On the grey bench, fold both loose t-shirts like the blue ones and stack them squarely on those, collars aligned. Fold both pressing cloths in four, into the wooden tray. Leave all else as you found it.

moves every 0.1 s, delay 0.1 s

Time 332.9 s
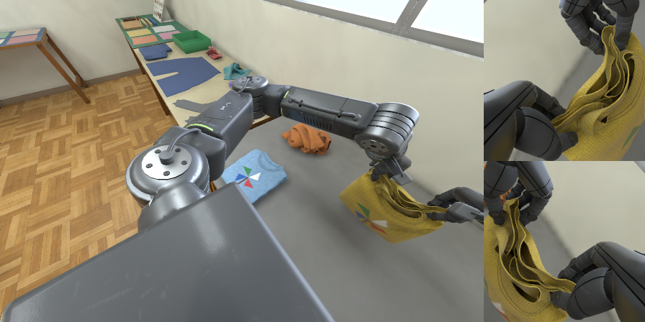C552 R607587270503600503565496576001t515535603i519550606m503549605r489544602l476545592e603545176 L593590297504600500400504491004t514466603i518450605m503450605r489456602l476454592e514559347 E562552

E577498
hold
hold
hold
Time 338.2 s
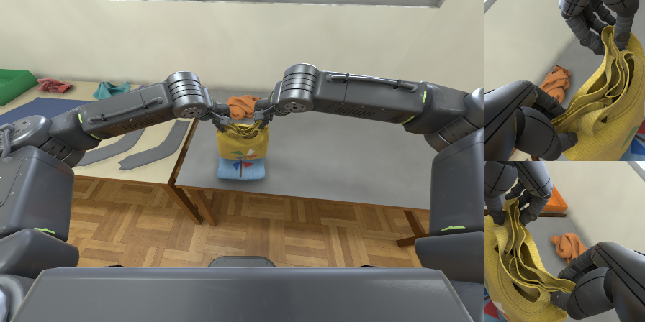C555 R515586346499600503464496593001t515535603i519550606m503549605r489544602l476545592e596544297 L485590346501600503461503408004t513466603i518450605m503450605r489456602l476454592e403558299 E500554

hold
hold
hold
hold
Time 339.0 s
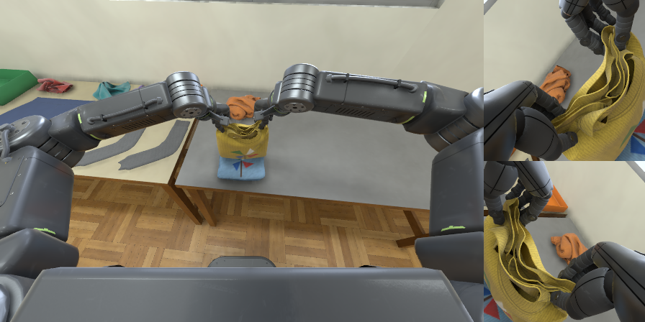C555 R515586346499600504464496593001t515535603i519550606m503549605r489544602l476545592e596544298 L485589346501600503461504408004t513466603i518450605m503450605r489456602l476454592e404558300 E500554

hold
hold
hold
hold
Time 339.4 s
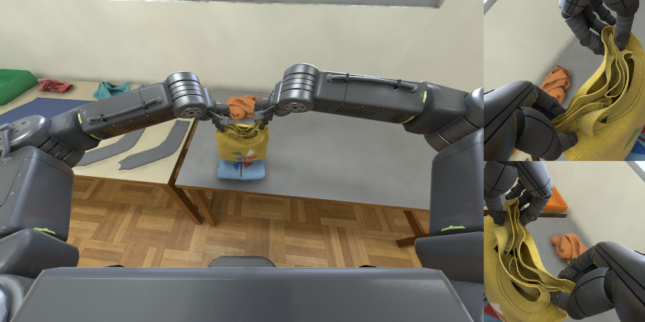C555 R515586346499600504464496593001t515535603i519550606m503549605r489544602l476545592e596544298 L485589346501600503461504408004t513466603i518450605m503450605r489456602l476454592e404558300 E500554

hold
hold
hold
hold
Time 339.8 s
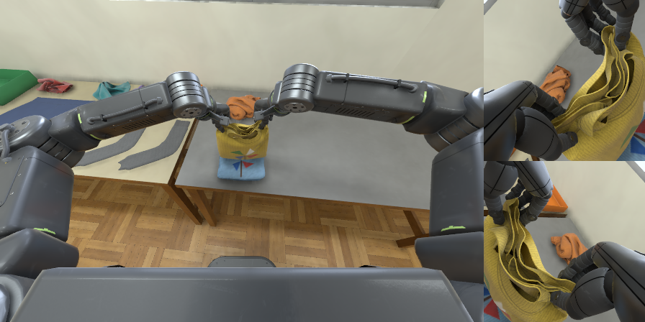C555 R515586346499600504464496593001t515535603i519550606m503549605r489544602l476545592e596544298 L485589346501600503461504408004t513466603i518450605m503450605r489456602l476454592e404558300 E500554

hold
hold
hold
hold
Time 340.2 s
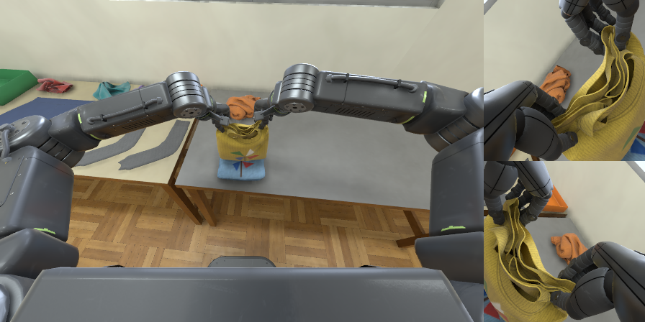C555 R515586346499600504464496593001t515535603i519550606m503549605r489544602l476545592e596544298 L485589346501600503461504408004t513466603i518450605m503450605r489456602l476454592e404558300 E500554

hold
hold
hold
hold
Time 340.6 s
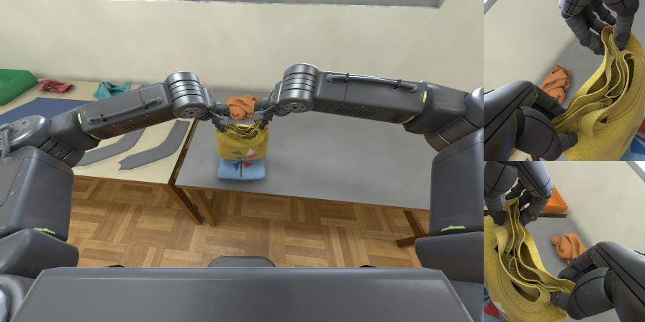C555 R515586346499600504464496593001t515535603i519550606m503549605r489544602l476545592e596544298 L485589346501600503461504408004t513466603i518450605m503450605r489456602l476454592e404558300 E500554

hold
R500499496 L500499496
R500500492500499500500 L499499493e497493499
R500500489 L499500490e495491498
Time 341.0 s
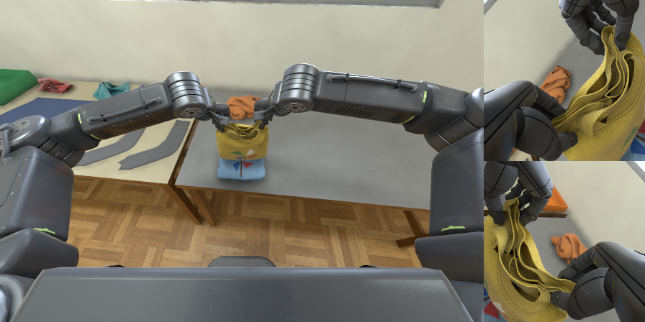C555 R515586345499600504464496593001t515535603i519550606m503549605r489544602l476545592e596544297 L485589345501600503461504408004t513466603i518450605m503450605r489456602l476454592e403558299 E500554

R500500488500499500500 L499500488500501500500e496490498
R499500487500499500500 L499501487e495493497
R499501486500498500500 L498501487e495491497
R499502485 L498501486500501500500e496492497
